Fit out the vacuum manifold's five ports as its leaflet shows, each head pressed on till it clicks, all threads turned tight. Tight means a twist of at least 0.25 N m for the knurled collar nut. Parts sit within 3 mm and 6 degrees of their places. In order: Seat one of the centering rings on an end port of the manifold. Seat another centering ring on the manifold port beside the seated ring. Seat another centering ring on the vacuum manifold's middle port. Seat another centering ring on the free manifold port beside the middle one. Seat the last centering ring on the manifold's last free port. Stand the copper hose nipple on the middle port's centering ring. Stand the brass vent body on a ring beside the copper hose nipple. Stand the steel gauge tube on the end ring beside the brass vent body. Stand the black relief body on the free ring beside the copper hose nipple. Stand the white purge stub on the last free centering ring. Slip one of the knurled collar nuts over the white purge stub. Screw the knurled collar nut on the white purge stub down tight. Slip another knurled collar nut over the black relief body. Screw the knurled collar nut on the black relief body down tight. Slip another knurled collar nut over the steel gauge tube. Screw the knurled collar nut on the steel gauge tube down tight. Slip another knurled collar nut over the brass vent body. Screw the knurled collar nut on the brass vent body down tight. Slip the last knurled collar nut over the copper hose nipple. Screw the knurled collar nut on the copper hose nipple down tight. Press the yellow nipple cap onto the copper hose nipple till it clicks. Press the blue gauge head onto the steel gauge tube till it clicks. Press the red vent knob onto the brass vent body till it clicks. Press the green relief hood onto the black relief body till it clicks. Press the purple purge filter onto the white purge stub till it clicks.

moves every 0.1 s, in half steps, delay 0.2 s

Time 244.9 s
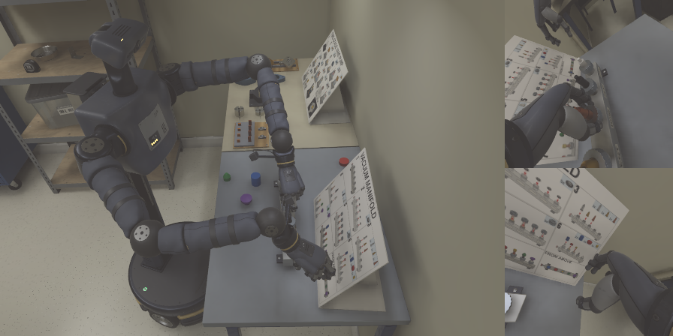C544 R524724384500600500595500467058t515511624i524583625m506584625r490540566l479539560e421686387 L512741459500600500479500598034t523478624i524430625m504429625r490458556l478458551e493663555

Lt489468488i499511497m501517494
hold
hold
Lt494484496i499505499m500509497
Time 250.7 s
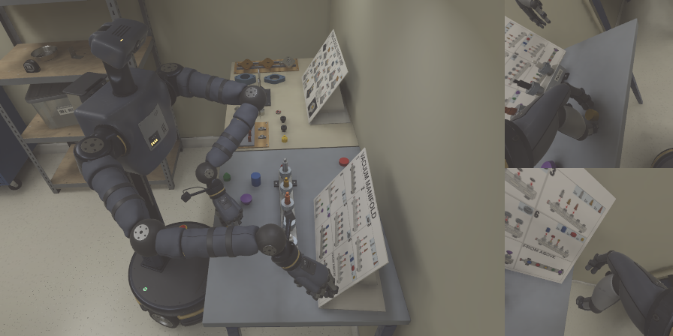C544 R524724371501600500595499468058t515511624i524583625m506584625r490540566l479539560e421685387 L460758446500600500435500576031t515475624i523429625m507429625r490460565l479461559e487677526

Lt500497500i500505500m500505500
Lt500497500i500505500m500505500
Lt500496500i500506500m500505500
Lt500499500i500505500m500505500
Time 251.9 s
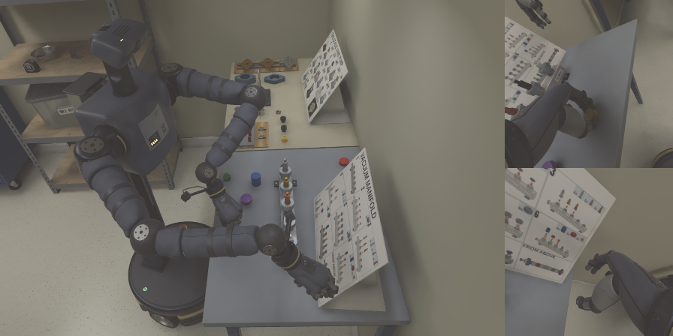C544 R524724371501600500595499468058t515511624i524583625m506584625r490540566l479539560e421685388 L460756446500600500435500576015t516469624i524439625m506439625r490460563l479461557e487677526

L548422513r500500497l500500498e512436541
L559422514e512444551
L567428518r500499498l500499498e510450557
L576434519e507456558
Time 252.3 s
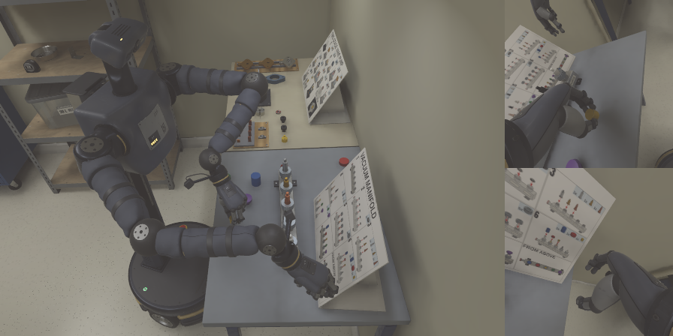C544 R524724371501600500595499468058t515511624i524583625m506584625r490540566l479539560e421684388 L467742447500600500435500576015t515469624i525439625m507439625r490460559l479460554e489666533

L580442520e503464552
L584448521t503473489r499499499l500499499
L586454522
L589462524500498500500
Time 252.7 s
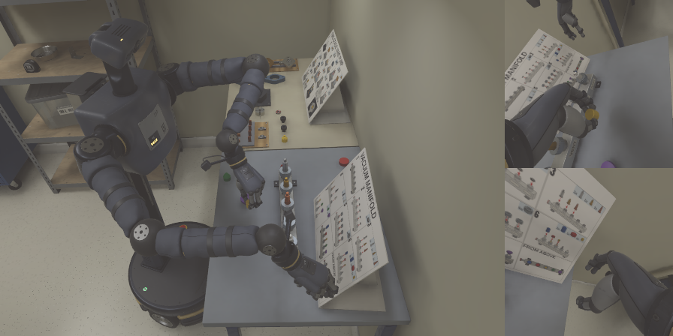C544 R524724371501600500595499468058t515511624i524583625m506584625r490540566l479539560e421685388 L483727452500600500435500576015t515469624i525439625m507439625r490459558l479459552e491656545

L590470523r500499499l500500499
L584478521e500494527
L565496516
L542510511
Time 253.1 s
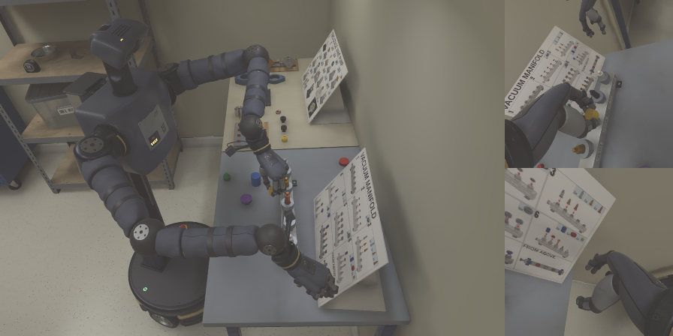C544 R524724371501600500595499468058t515511624i524583625m506584625r490540566l479539560e421685387 L502719456500600500434500575015t516469624i525439625m507439625r490458557l478458551e491654555

L518512506
hold
L500500500
hold
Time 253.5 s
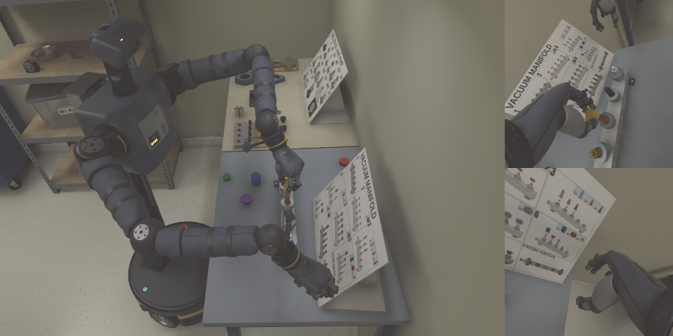C544 R524724371501600500595499468058t515511624i524583625m506584625r490540566l479539560e421684387 L512719459500600500434500575015t516469624i525439625m507439625r490458556l478458551e491655557

hold
hold
L498498499
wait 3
L500514500
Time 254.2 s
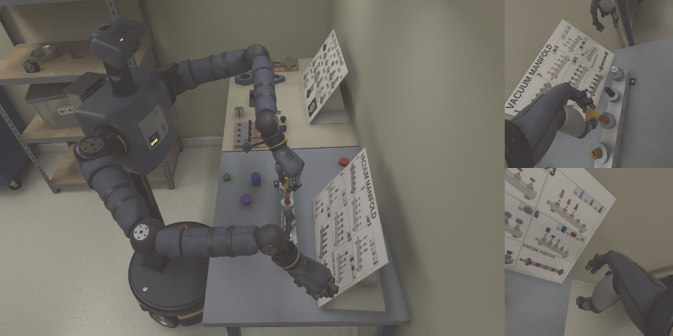C544 R524724371501600500595499468058t515511624i524583625m506584625r490540566l479539560e421684388 L512719459500600500434500575015t516469624i525439625m507439625r490458556l478458551e491655557

L500526500
L499528502
L499522502
L500512500
